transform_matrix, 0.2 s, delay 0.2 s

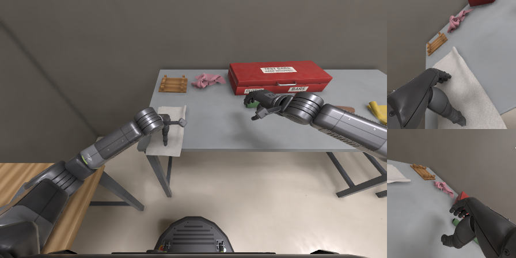R 532 -240 982, 33 9 -94, 91 23 34, 60, tips 15 9 124, 21 84 125, 4 84 125, -13 85 122, -28 87 110. L 495 121 874, 2 0 -100, -100 1 -2, 96, tips 15 12 123, 21 -105 124, 4 -107 125, -13 -107 121, -27 -102 104. Base. Head 0 49. Camera 83 -1 1397, 64 0 -77, 0 -100 0
right matrix: -0.251 0.912 0.325 0.532 0.968 0.233 0.094 -0.240 0.010 0.338 -0.941 0.982; gripper: 0.060; thumb: 0.015 0.009 0.124; index: 0.021 0.084 0.125; middle: 0.004 0.084 0.125; ring: -0.013 0.085 0.122; little: -0.028 0.087 0.110
left matrix: -0.006 -1.000 0.022 0.495 -1.000 0.006 0.001 0.121 -0.001 -0.022 -1.000 0.874; gripper: 0.096; thumb: 0.015 0.012 0.123; index: 0.021 -0.105 0.124; middle: 0.004 -0.107 0.125; ring: -0.013 -0.107 0.121; little: -0.027 -0.102 0.104
base: 0.000 0.000 0.000
head: 0.000 0.849

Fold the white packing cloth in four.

right middle: 0.004 0.085 0.125
left matrix: -0.014 -0.999 0.044 0.493 -1.000 0.014 0.003 0.121 -0.004 -0.044 -0.999 0.889; thumb: 0.014 0.012 0.123; middle: 0.003 -0.106 0.125; little: -0.028 -0.104 0.102
